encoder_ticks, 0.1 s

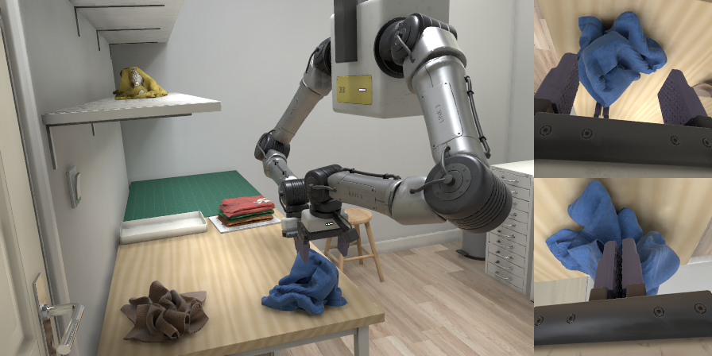R joints 31 31 -93 113 29 -67 -2, 232 -37 96, 0 26 -97, -100 0 0, 5. L joints 19 50 -69 131 38 -78 -18, 249 165 180, 0 -19 -98, 100 0 0, 84. Torso joints 550. Base. Camera 592 1068 576, -23 -95 -22, -97 25 -6
2397,2400,985,3336,2383,1290,2031,5,2266,2618,1263,3540,2479,1158,1848,84,550,0,0,2048

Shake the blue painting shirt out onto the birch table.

2429,2422,990,3392,2417,1269,2040,7,2255,2647,1280,3538,2512,1235,1820,86,549,0,0,2048
